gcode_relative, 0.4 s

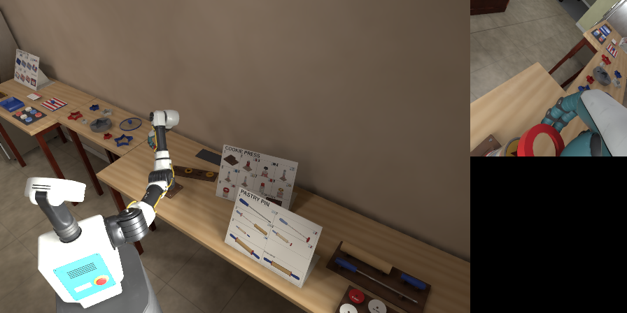R 593 -409 318, 1 0 -100, 73 69 1, 51, tips 14 12 124, 24 77 125, 6 78 125, -10 43 56, -22 42 51. Base. Camera -851 -254 1380, 71 -29 -64, -42 -91 -6

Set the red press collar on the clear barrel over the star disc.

G91 G1 X8.4 Y4.4 Z-46.2 A0.2 B0.5 C6.1 S35.9
